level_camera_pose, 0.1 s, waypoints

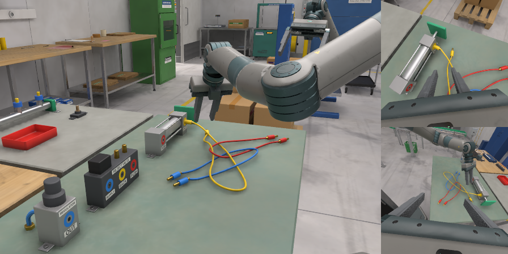R 402 162 1277, -41 60 -68, -86 -3 50, 128. L 46 351 1102, -13 87 48, 97 0 25, 44. Camera 1310, 0 33 94, 100 0 0
R601540569459560432414497550128 L512588525487587548597500525044

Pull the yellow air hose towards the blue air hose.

R601541569 L512592521497587550600500505044
